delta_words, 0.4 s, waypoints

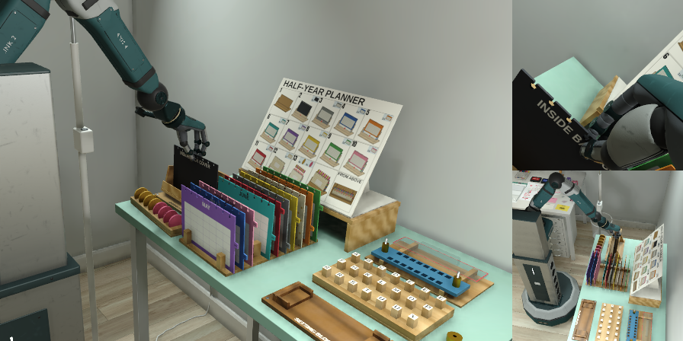R -152 447 1330, 10 99 11, 70 -15 70, 0, tips 14 40 124, 20 54 125, 3 53 125. Base. Camera 603, 2 34 94, 100 -5 0

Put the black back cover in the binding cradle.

R up 4 cw 1 open 16t501492500i501508500m501509500 B500500500
